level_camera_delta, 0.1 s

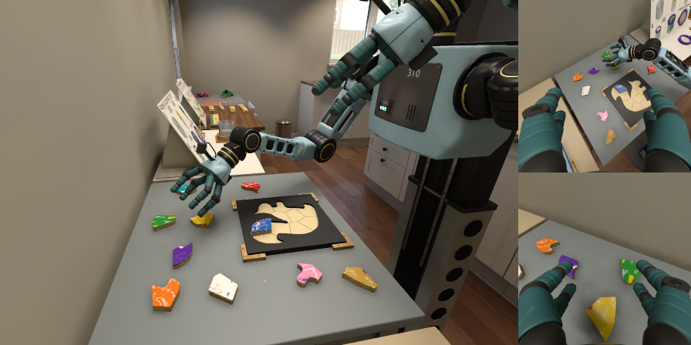R -177 338 587, -64 56 -53, -64 0 77, 86, tips 19 -51 131, 19 51 131, -19 51 131, -19 -51 131. L 122 55 426, -63 73 26, 42 3 91, 112, tips 19 66 131, 19 -66 131, -19 -66 131, -19 66 131. Base. Camera 422, 0 41 91, 100 -1 0

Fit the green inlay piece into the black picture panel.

R440502510498492502501t500500500i500500499m500500500r500500500 L500500500500500500500 B500500500
